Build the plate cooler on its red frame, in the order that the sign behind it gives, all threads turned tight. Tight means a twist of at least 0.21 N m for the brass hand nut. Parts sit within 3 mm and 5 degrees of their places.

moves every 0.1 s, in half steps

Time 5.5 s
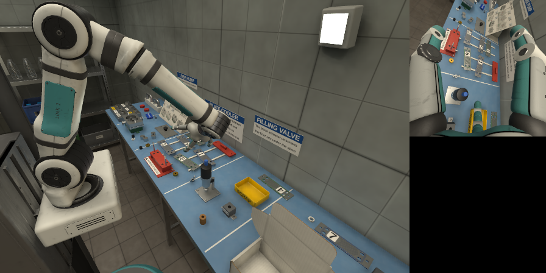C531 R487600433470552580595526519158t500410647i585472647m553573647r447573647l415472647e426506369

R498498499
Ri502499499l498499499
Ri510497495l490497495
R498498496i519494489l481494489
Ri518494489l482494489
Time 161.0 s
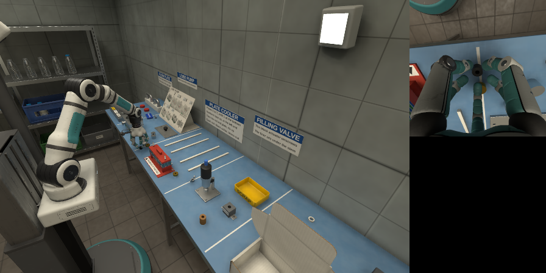C531 R385690543499600500542500591038t500473647i525492646m516522647r484521646l474492646e363566464

R498520499
R500510497
hold
hold
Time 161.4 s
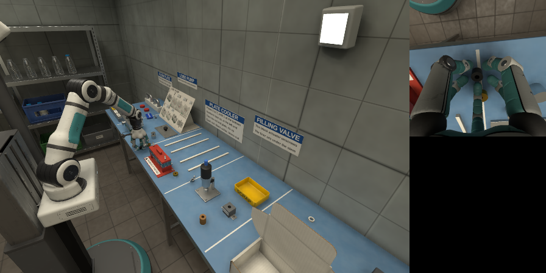C531 R385693543499600500542500591038t500473647i525492646m516522647r484521646l474492646e363567465

hold
Rt500504499i498501500m499498500r501499500l502500500
Rt500507499i495502500m496495500r503496500l505502500
Rt500510500i492503500m494492500r505493500l508503500
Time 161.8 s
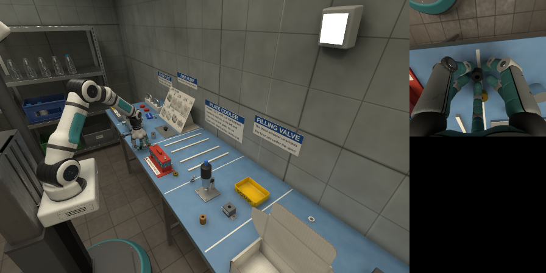C531 R385693543499600500542500591031t500478646i522493646m514519647r486519646l477492646e363567465

Rt500510500i490503500m493491500r506491500l510503500
Rt500504498i493502497m495494496r504494497l507502497
Rt500501500i499500500m499499500r501500500l501500500
Rt500503499i496501498m497496498r503497498l503501498
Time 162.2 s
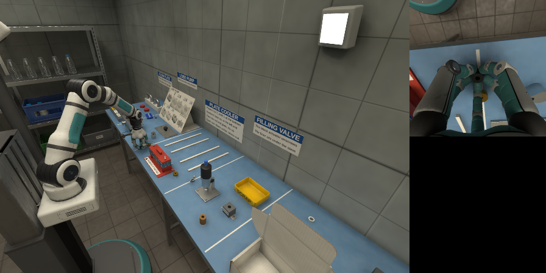C531 R385693543499600500542500591019t500483646i517494646m510514646r489515646l482494646e363567465

Rt500513494i483506491m490485491r511486491l516506491
Rt500523486i470510479m481474478r519474479l530510479
Rt500527481i466512471m478470470r522470471l535511472
Rt500525483i468511474m479472473r521473474l532509475
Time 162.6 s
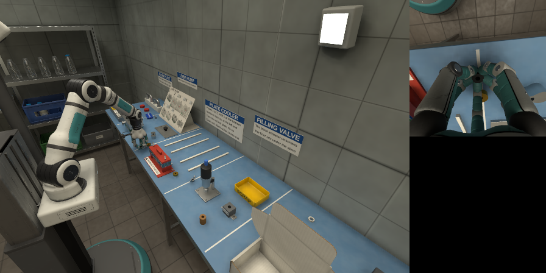C531 R385693543499600500542500591014t500486646i514495645m509512646r490512645l485496645e363567465

R500494497t500523484i470511476m480473475r520474476l530508477
R500486497t500522485i471510477m481474476r519476477l529507478
R500476497t500521486i472510479m481475478r519476479l528506480
R498466499i473510479m482476478r518477479
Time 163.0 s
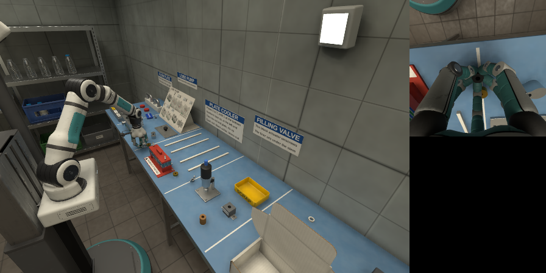C531 R386690543499600500542500591014t500486646i514495645m509512646r490512645l485496645e363566464

R498458499i473510480r518477480l528506481
R497452497498500499500t500520487m482476479r518478480l527506481
R498448496
R500454497i474510481m482477480r518478481l527505481
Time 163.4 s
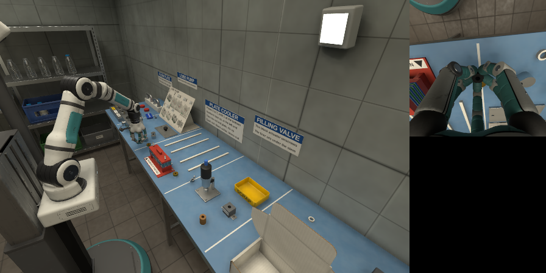C531 R385680543500600500542500591014t500486646i514495645m509512646r490512645l485496645e362563460

R500474500
R498492499
hold
hold
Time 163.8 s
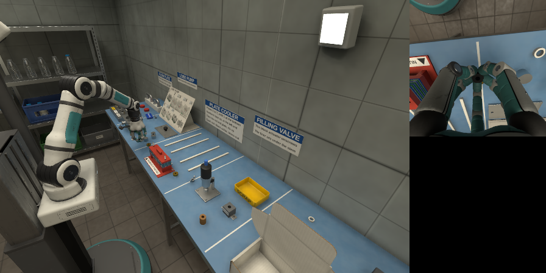C531 R385678543500600500542500591014t500486646i514495645m509513646r490512645l485496645e361562459

R501476493503502500500
R503452484506504500500t500519487i475509481m483477480r518479481
R512430455514510496500
R521422426522514493500
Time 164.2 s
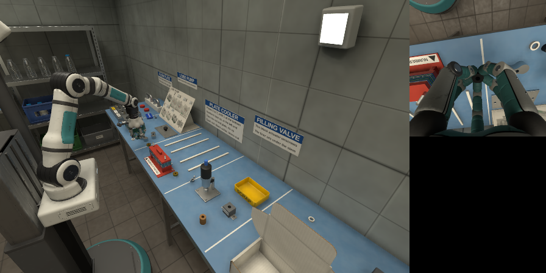C531 R387668537502600507547493588014t500486646i514495645m509512646r490512645l485496645e360557451

R532428407530516489500l527505481
R539446399533518489500t500520486i474510480m482476479r519478480l528505480
R550464395529522488500
R558474395523524488500
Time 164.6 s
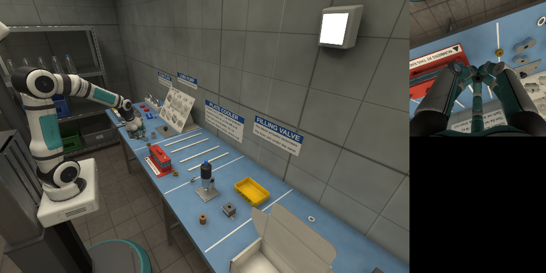C531 R397657516513595528557469576014t500486645i514495645m509512646r490512645l485495645e352547422

R569480398511524493500
R578486403496524499500t500521486i472510479m481475478r520477479l529505479
R587492411484522507500m481475477r520477478
R593498419474522515500l530506478
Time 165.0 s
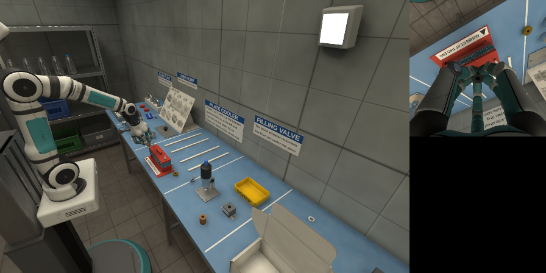C531 R414655496516596523570473566014t500486645i514495645m509513646r490512645l485495645e348546411

R601504428470522519500
R606512438471520522500
R603522451477516520500
R589528463484512515500
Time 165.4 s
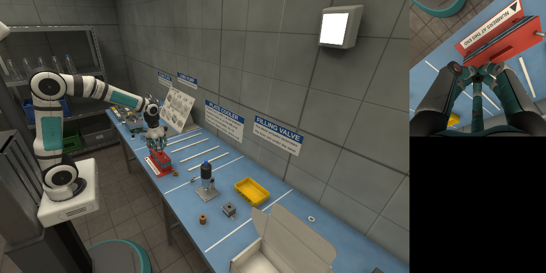C531 R435658483502600504581496559014t500486645i514495645m509513646r490512645l485495645e361548422

R559528480489508509500
R529526491
R508516497
hold
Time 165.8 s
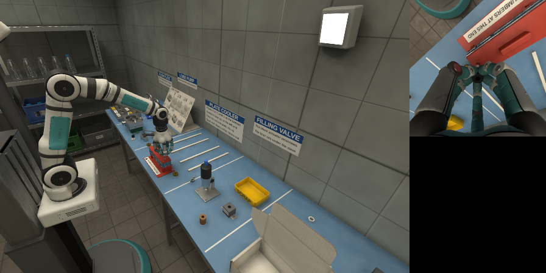C531 R441663482499600501582500557014t500486645i514495645m509513646r490512645l485495645e370551427

hold
hold
R500500497498502499500i473510479r521478479l529505478
R498502499
R498506499
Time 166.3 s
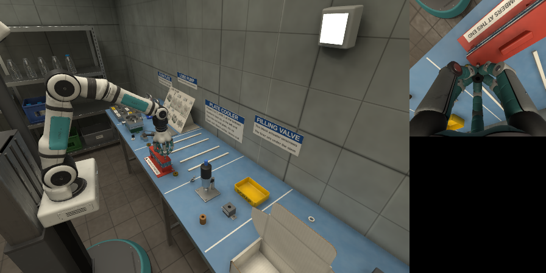C531 R441663482500600500582500557014t500486645i514495645m509513646r490513645l485495645e370551428

R500508497
R500512497
R500514497
R500520497
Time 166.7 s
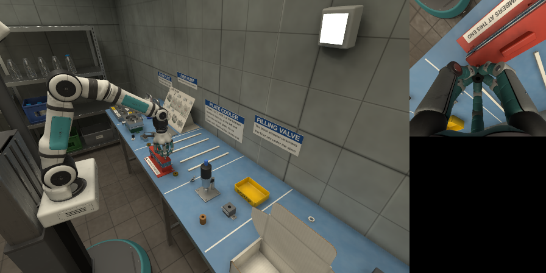C531 R441666482500600500583500556014t500486645i514495645m509512646r490513645l485495645e371551428

R500520497
R500518497
R498518499
R498514499
